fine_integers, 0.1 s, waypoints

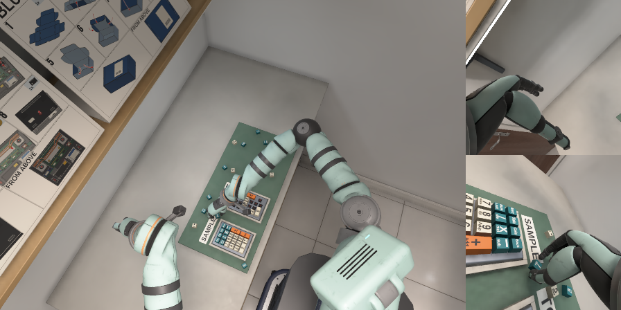R 499 -155 876, 0 0 -100, 74 67 0, 13, tips 13 22 105, 13 57 105, 5 37 62. L 568 71 1301, 0 0 -100, -100 0 0, 81, tips 13 10 103, 18 -89 104, 3 -90 105. Base. Camera 262 160 2113, 20 -41 -89, -92 -40 -3
49881,-15538,87568,-12716,-28701,-60,1280,1267,2168,10471,1280,5731,10532,497,3683,6216,56807,7066,130150,-22192,22182,16,8060,1274,1031,10332,1779,-8905,10425,345,-8954,10524,0,0,0

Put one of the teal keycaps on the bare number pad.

49900,-15518,87309,-12883,-28639,-55,3,1277,3080,10475,1389,4823,10544,494,3687,6190,56724,7070,130167,-22218,22212,24,8060,1274,1031,10332,1779,-8904,10425,345,-8954,10524,17,5,-3
